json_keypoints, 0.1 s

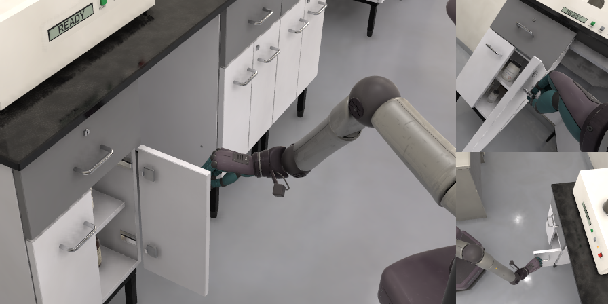R 646 368 498, 20 64 -74, 22 71 67, 0, tips 9 46 122, 18 50 124, 6 45 63, -10 43 56, -22 42 51. Camera -692 724 1650, 76 -24 -60, -28 -96 3
{"arm": {"points": [622.0, 291.7, 587.6, 643.5, 361.4, 491.8, 648.0, 375.5, 505.1], "thumb": [9.3, 45.8, 121.5], "index": [17.6, 50.0, 123.7], "middle": [6.2, 45.1, 63.0], "ring": [-9.9, 42.9, 56.0], "little": [-21.8, 41.5, 50.9]}}

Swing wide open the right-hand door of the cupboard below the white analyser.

{"arm": {"points": [638.8, 279.8, 588.4, 656.1, 350.7, 492.6, 659.7, 365.2, 506.1], "thumb": [19.2, 75.0, 105.0], "index": [23.1, 21.0, 105.1], "middle": [6.2, 45.2, 62.9], "ring": [-10.2, 42.5, 56.2], "little": [-21.3, 41.3, 51.1]}}
